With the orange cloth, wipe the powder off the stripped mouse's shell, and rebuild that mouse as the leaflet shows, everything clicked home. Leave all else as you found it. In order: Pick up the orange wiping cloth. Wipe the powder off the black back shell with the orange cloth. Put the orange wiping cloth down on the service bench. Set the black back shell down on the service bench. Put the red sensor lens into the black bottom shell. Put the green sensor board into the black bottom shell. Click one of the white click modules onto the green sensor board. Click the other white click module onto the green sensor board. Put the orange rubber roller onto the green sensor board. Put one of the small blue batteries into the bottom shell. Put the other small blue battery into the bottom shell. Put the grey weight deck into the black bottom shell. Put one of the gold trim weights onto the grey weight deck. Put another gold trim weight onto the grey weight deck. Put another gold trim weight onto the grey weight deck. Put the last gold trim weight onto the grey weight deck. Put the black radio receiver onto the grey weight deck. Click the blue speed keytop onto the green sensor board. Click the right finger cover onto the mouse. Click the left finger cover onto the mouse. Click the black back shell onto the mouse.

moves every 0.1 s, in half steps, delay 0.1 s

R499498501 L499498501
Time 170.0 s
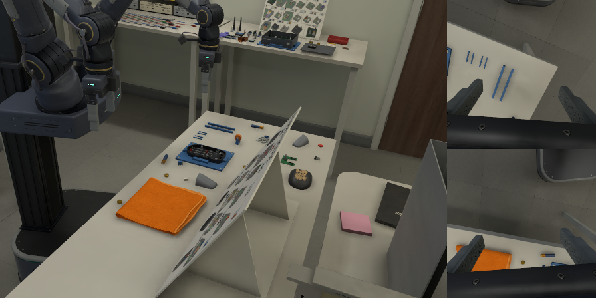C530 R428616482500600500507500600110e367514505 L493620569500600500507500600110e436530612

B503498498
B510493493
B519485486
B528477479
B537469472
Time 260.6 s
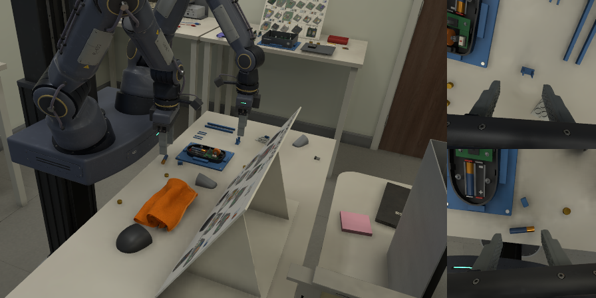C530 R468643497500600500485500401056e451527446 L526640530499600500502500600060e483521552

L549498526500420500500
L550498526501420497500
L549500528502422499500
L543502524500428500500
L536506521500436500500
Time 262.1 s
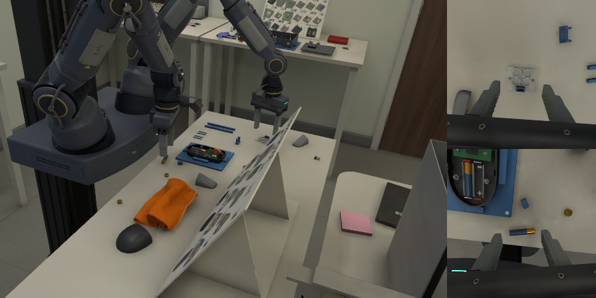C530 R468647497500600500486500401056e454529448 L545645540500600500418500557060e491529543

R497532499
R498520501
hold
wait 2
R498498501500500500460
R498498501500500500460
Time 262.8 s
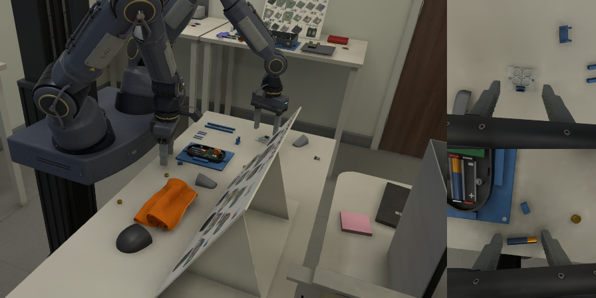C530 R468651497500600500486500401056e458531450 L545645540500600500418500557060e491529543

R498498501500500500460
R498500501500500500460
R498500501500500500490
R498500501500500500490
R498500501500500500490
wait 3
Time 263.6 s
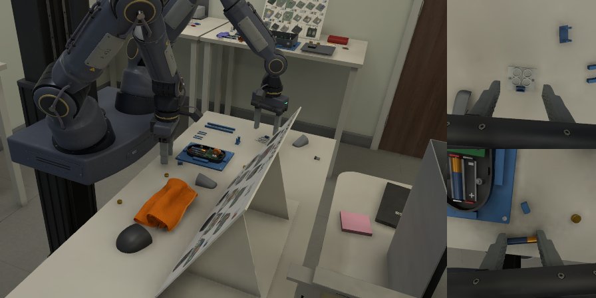C530 R468651497500600500486500401042e458531450 L545645540500600500418500557060e491529543

hold
R500470500
R503444501499504498500
R512444504499524498500
R521460509500546500500
R526476512501562502500
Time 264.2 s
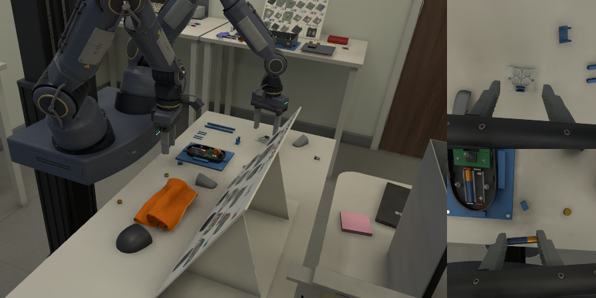C530 R471641498500600500470500405042e450526448 L544645540500600500418500557060e491529543

R524486512500570500500
R526492512500576500500
R527496513500576500500
R529498515500576500500
R529498515500576500500
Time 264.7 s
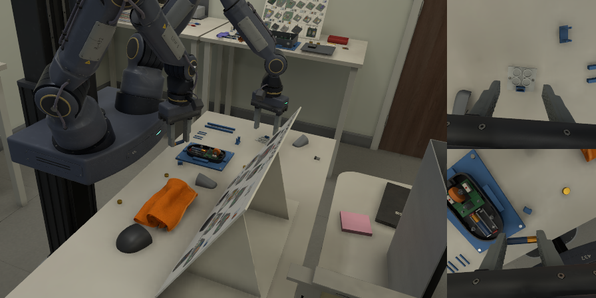C530 R478639501500600500417500444042e451525454 L545645540500600500418500557060e491529543

R531498514500576500500
R528498513500576500500
R528498513499574498500
R528498513499574498500
R523502510500566500500
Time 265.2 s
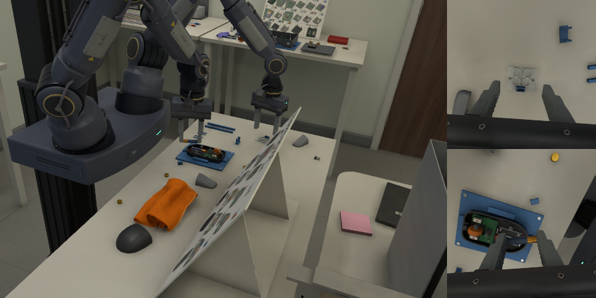C530 R486639504500600500400500508042e453524462 L545645540500600500418500557060e491529543

R516506509500558500500
R511518507502536499500 L497498499
R508526503
R504520500500502500500
R500508500
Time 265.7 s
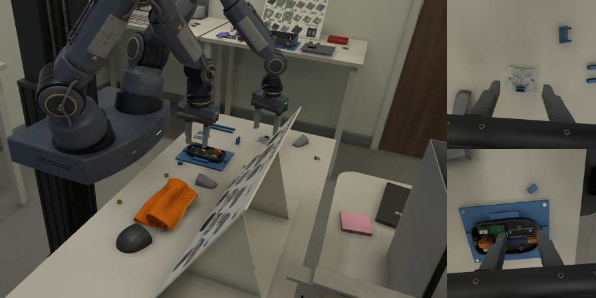C530 R490644506500600501407499536042e457526466 L545645540500600500418500557060e491529543

hold
hold
R497504499
R499512498
R500514500
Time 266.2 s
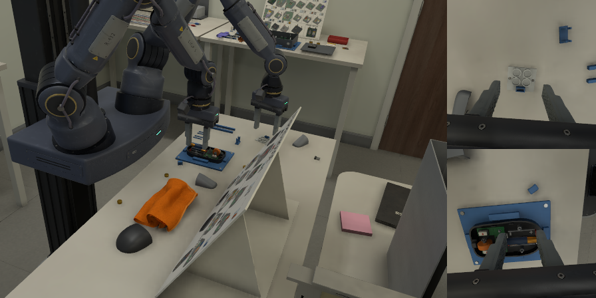C530 R489645506500600500407500536042e458526467 L544645540500600500418500557060e491529543

R498512501
R497510499499500498500
R497510499
R498508501
R498504501
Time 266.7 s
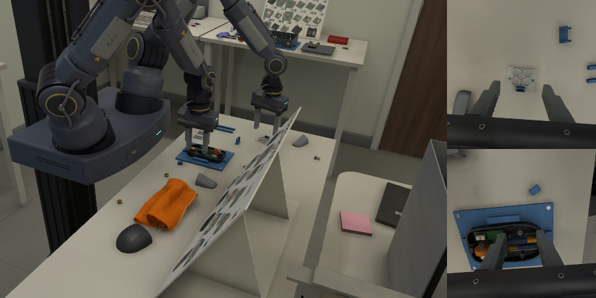C530 R490648506500600500407500536042e459528468 L544645540500600500418500557060e491529543

hold
hold
R498500501500500500510
R498500501500500500505
hold
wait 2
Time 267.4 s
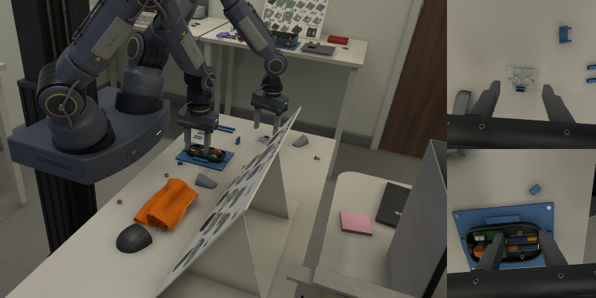C530 R490649506500600500407500536048e460528468 L544645540500600500418500557060e491529543

hold
R497482499 L498508501
R497452497 L497526499
R482440475500496500477 L497538499500502500500
R458452439500486500500 L497538499
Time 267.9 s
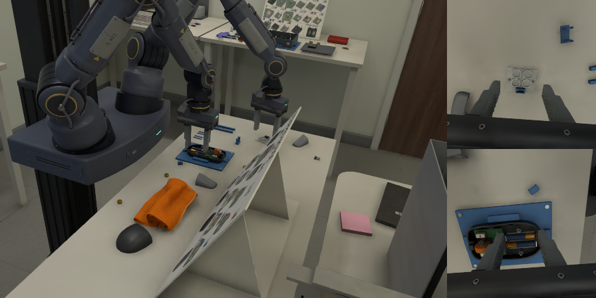C530 R489642505500600500407500536047e454524464 L544649540500600500418500557060e494531542

R433472408500478500500 L498526501
R424488396500474500500 L497512499
R423496392500474500500 L497502499502500499460
R423500392500474500500 L498498501500500500460
R423500394498474501500 L500498500500500500460
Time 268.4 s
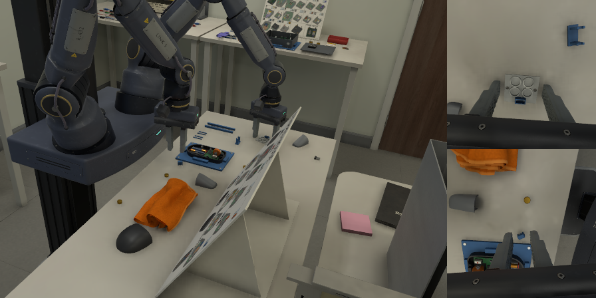C530 R472638481501600501401501516024e432518447 L544653539500600501418500558060e496533541

R423500392498474501500
R423498392498474501500 L498498501500500500460
R423498394498474501500 L498498501500500500490
R431502404498476501500 L498500501499500498490
R441510418498478501500 L498500501499500498490
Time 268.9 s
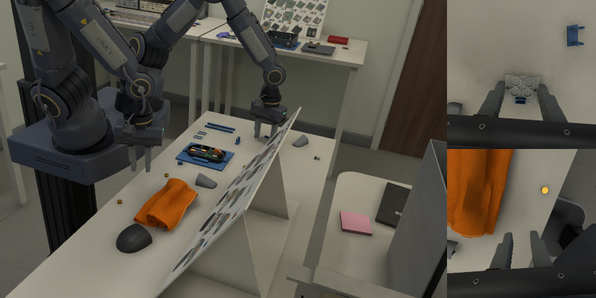C530 R453638453501600500400501493024e406515443 L544653539500600500418499558047e496533541

R460520445498486501500
R480530471
R494528489
R497516497
R498504501500498500500
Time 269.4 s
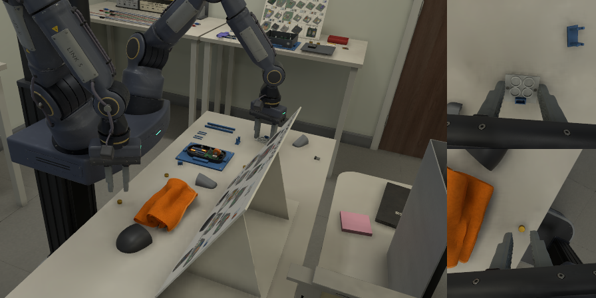C530 R446644443500600500401500485024e408516440 L544653539500600500418500558047e496533542

hold
R501498502500500500500
hold
R498498501
hold
hold
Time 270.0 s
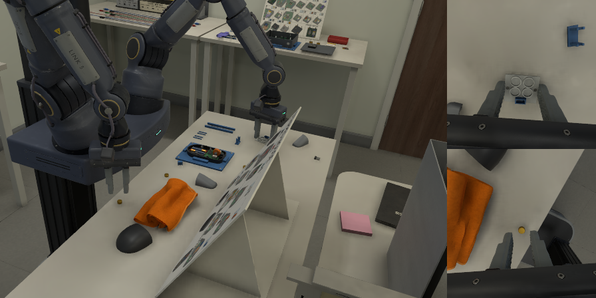C530 R446644443500600500401500484024e408516440 L544653539500600500418500558047e496533542

hold
L498468501
L490440495500504500500
L460438479500526500500
L429454461500550500500
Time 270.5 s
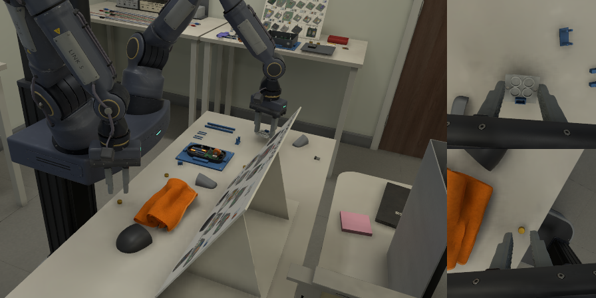C530 R446644443500600500401500484024e408516440 L541644538500600500423500563047e489527544

L407476446501568502500
L394490440501576502500
L385498434500580500500
L388498436500580500500
L385496434500582500500
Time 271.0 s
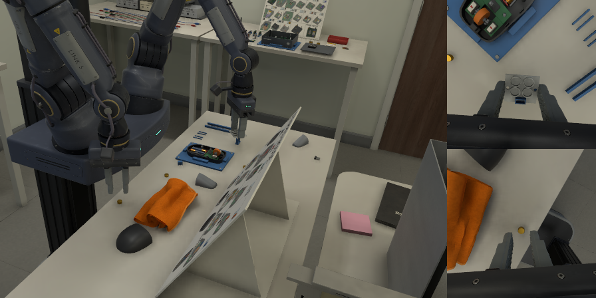C530 R446644443500600500401500484024e408516440 L514641522500600500479500598047e475519545

L391496439501578502500
L400500444501572502500
L422506457500558500500
L450520474498534501500
L476530488498514501500
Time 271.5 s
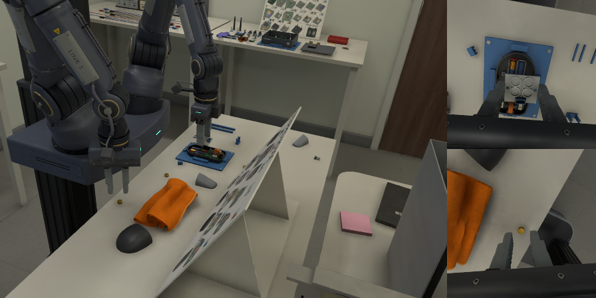C530 R446644443500600500401500484024e408516440 L492643509501600501535499594047e467517541

L492524497
L498508501500500500500
hold
hold
L501500502
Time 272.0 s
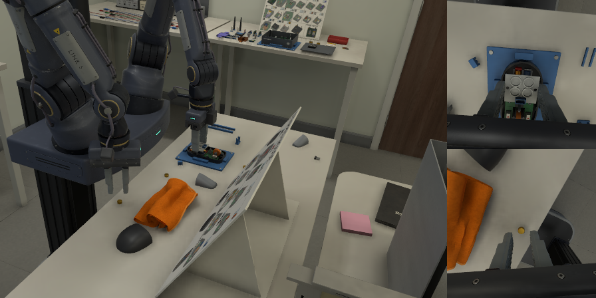C530 R446644443500600500401500484024e408516440 L491646508500600501536499593047e468519539

hold
L501504502
L499508503
L499510503
L498508501
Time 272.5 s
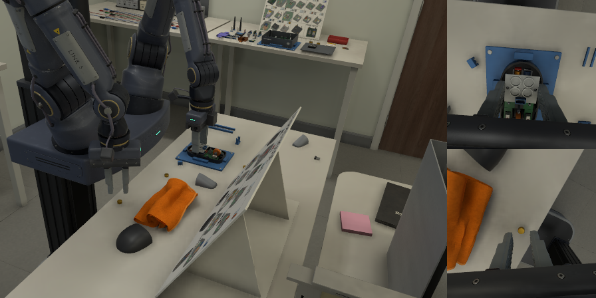C530 R446644443500600500401500484024e408516440 L491647508500600501536499593047e469520537

hold
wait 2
L499500503500502500510
L499500503500502500505
hold
hold
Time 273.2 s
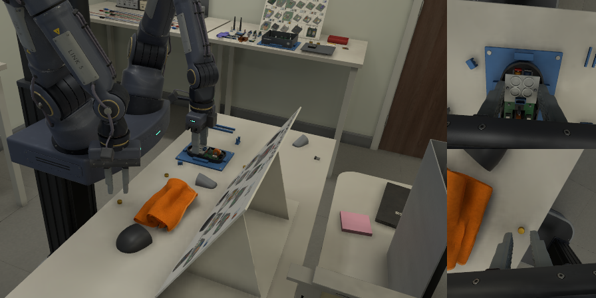C530 R446644443500600500401500484024e408516440 L491648508500600500537500593047e470520537

hold
hold
L500486500
L502460499
L524452491500500500472
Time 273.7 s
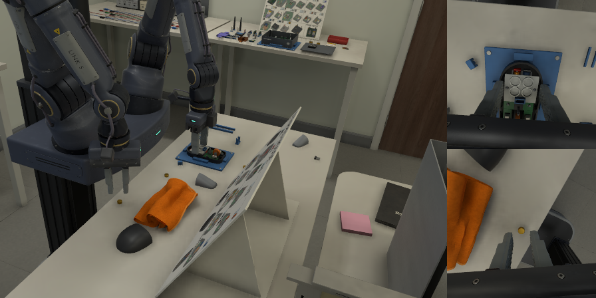C530 R446644443500600500401500484024e408516440 L491646508500600501537499593052e468518540

L561466475500498500500
L592484461
L603496456
L607500455
L607500455
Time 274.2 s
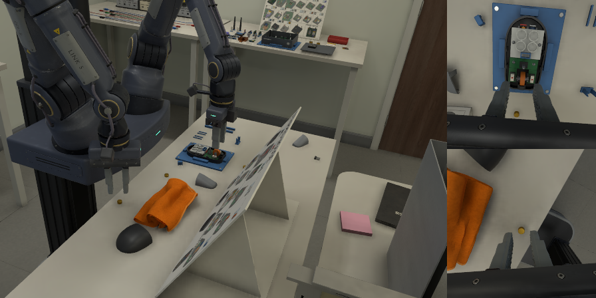C530 R446644443500600500401500484024e408516440 L511640500500600501536499593024e478523537

L601500457
L592500461497498499500
L566508471
L539520483e521532477
L515522494
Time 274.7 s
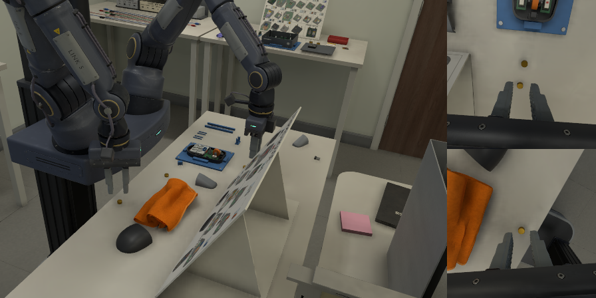C530 R446644443500600500401500484024e408516440 L533641490500600500535500594024e489534530

L504512500
hold
hold
hold
L498516501
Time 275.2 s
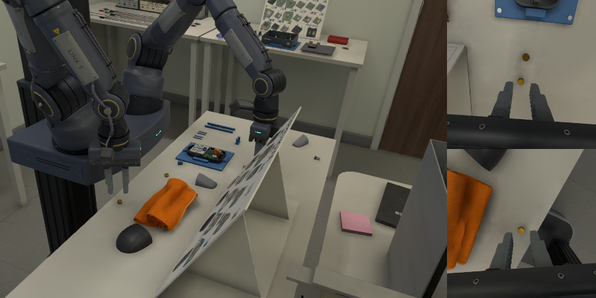C530 R446644443500600500401500484024e408517440 L535644489500600500535500594024e489535529

L496536501
L497542503
L499534503
L500518500
L498506501
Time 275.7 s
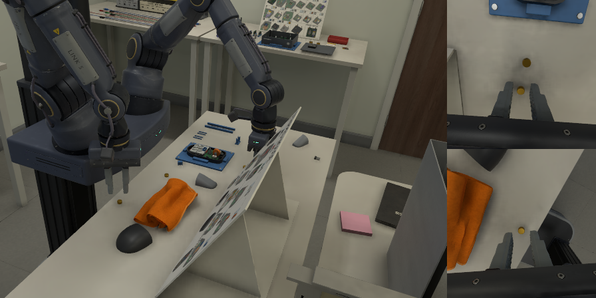C530 R446644443500600500401500484024e408517440 L534652489500600500535500594024e492539526

hold
hold
L501498502500500500476
hold
hold
hold
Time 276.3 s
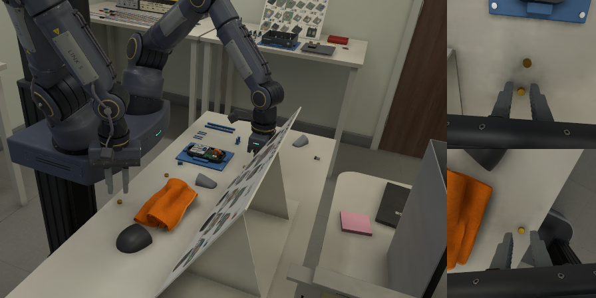C530 R446644443500600500401500484024e408517440 L535652489500600500535500594021e492539526

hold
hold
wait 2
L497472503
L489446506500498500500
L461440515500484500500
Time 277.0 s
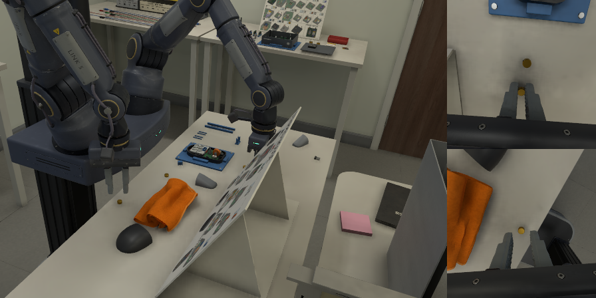C530 R446644443500600500401500484024e408517440 L534649489500600500535500594010e490536528

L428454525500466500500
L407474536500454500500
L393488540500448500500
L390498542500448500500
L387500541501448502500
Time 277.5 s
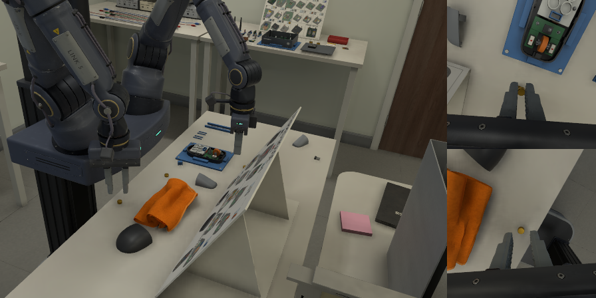C530 R446644443500600500401500484024e408517440 L513641497501600500501500600010e472523533

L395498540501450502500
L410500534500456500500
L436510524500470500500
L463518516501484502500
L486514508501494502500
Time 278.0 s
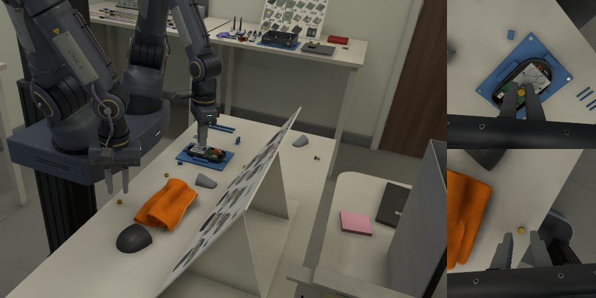C530 R445644443500600500401500484024e408517440 L491642505500600500464500593010e460518534

hold
hold
hold
L498502501
L500508500
L501510502
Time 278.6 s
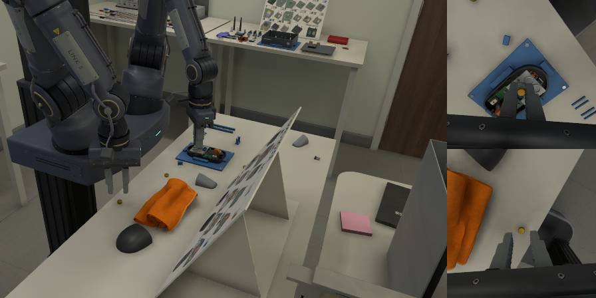C530 R446644443500600500401500484024e408517440 L490644505500600500463500593010e460519533

L499510503
L499508503
L498506501
hold
hold
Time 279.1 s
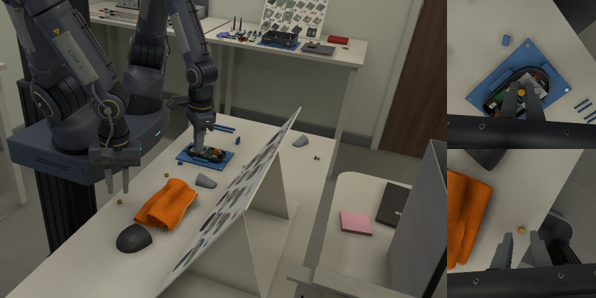C530 R446644443500600500401500484024e408517440 L490647505500600500463500593010e462520532

L499498503
hold
hold
hold
L499500503500500500510
L499500503500500500506
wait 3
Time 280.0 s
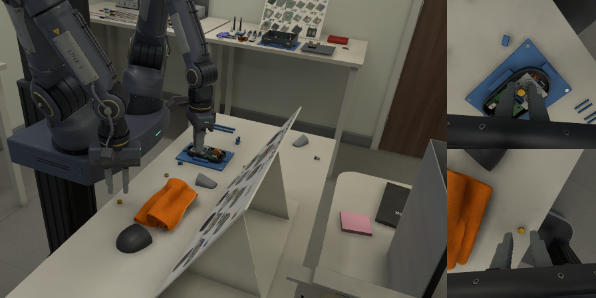C530 R446644443500600500401500484024e408517440 L490647505500600500463500593016e462520532

hold
L503486501
L508462499499504498500
L531456491499520498508
L568472481500544500500
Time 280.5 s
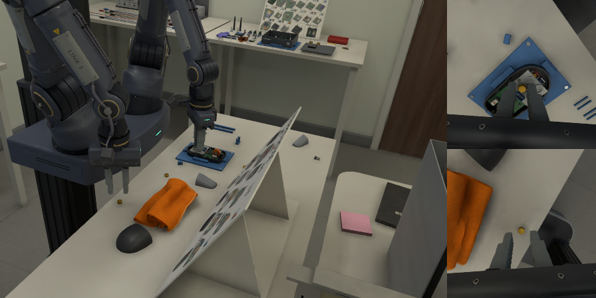C530 R446644443500600500401500484024e408517440 L492642505500600500466500594016e460518536

L599492473501562502500
L611500471500568500500
L606502470499566498500
L593502473499560498500
L568508481500546500500
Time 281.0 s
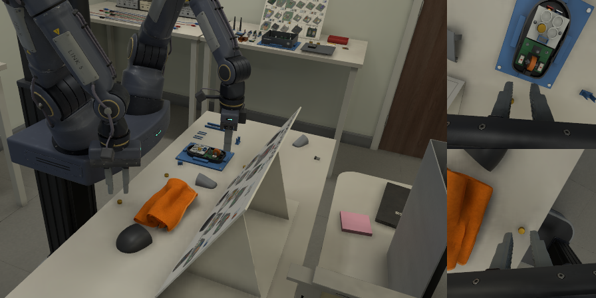C530 R446644443500600500401500484024e408517440 L517640497500600500519500598024e480526535

L539520490500524500500
L514522497499508498500
hold
L498502501
L501498502500500500500
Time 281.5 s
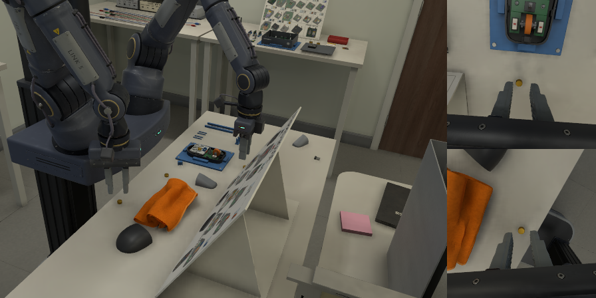C530 R446644443500600500401500484024e408517440 L524644495500600500535500594024e484529533

hold
hold
L499518498
L500536494
L500542496498500501500
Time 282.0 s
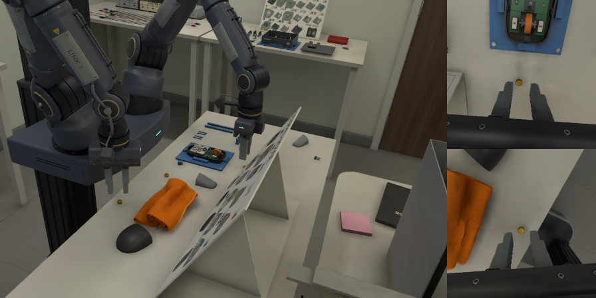C530 R446644443500600500401500484024e408517440 L525646495500600500535500594024e486532531

L500534500
L499520503
hold
hold
L499498503500500500476
hold
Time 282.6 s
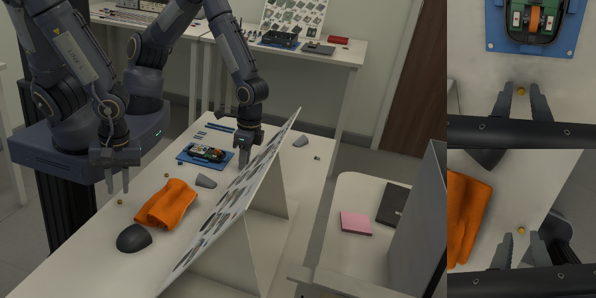C530 R446644443500600500401500484024e408517440 L525652494500600500535500594024e488534530

hold
hold
hold
hold
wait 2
L497470503e484484504
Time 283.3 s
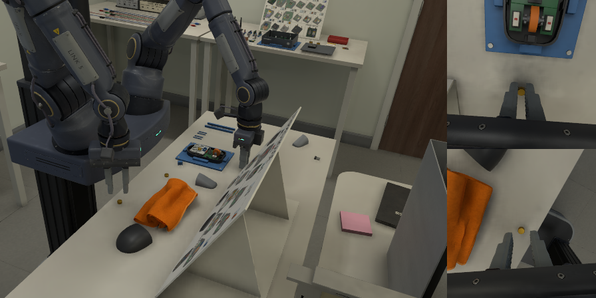C530 R446644443500600500401500484024e408517440 L525652494500600500535500594010e488534530

L489444506500504500500
L462438519499524498500
L433454536500546500500
L408476550500562500500
L395490557500570500500
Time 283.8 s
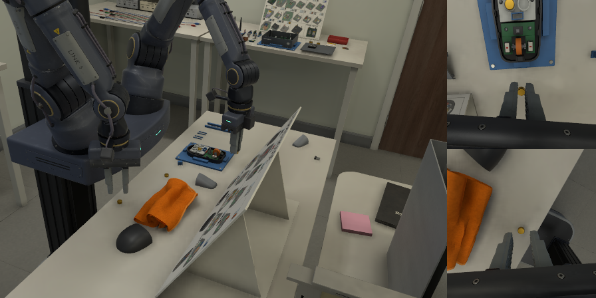C530 R446644443500600500401500484024e408516440 L513641500500600499560500580010e479523540

L395498555501570502500
L406500551501564502500
L436510535501544502500
L463518521500524500500
L486514508
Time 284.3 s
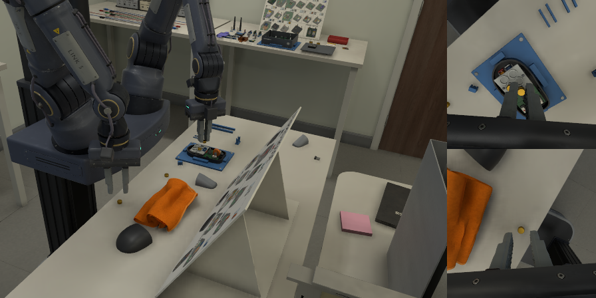C530 R446644443500600500401500484024e408516440 L493643511500600499590501544010e475518548

L495506504500502500500
hold
L498498501500500500500
L498498501
L498504501
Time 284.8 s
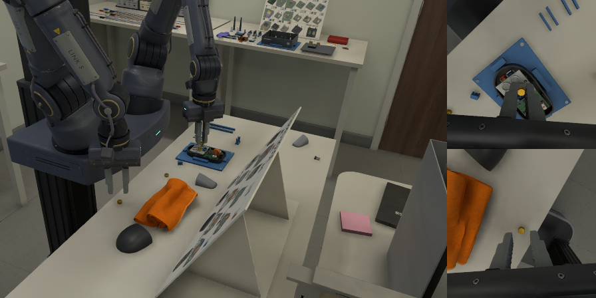C530 R446644443500600500401500484024e408516440 L492644511500600500590501543010e475518548

L500508500
L501510502
L499510503
L497508503
L498504501
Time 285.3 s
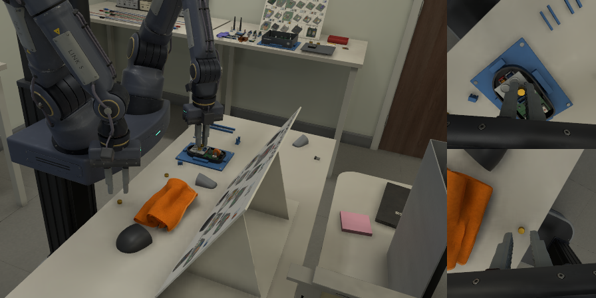C530 R446644443500600500401500484024e408516440 L492646511500600500590501543010e476519546

L498502501
hold
hold
hold
L499498503502500499510
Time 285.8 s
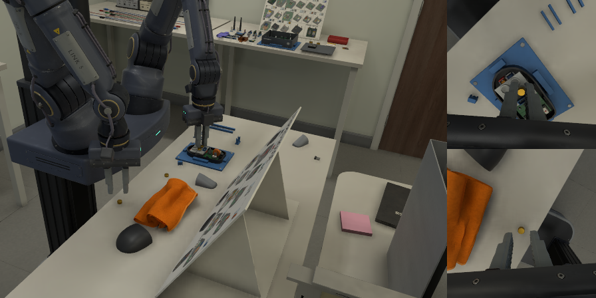C530 R446644443500600500401500484024e408516440 L492647511500600500590501543010e476519545

L499498503500500500506
hold
hold
hold
hold
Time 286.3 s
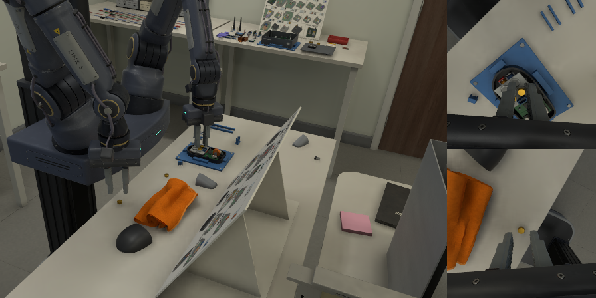C530 R446644443500600500401500484024e408516440 L492646511500600500590501543016e476519545

R500508500 L504486500
R499526498 L515462501499496498500
R500538500 L546456502499490498510
R499538503 L584472502500482500500
R499526503 L615492505501476502500
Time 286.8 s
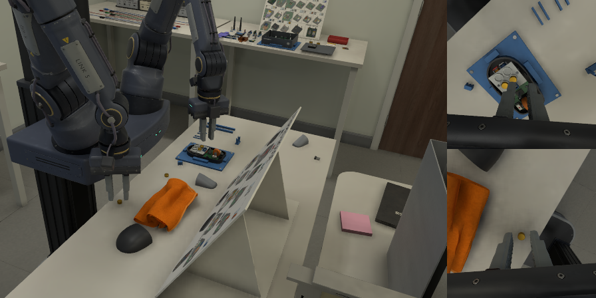C530 R446651443500600500401500484024e418519435 L502640511500600499587500550016e477518551

R500512500 L624500504502472499500
R498502501498500501476 L626500506501472497500
L625500504499472498500
R499498503500500500500 L625500504500472500500
L625500504500474500500
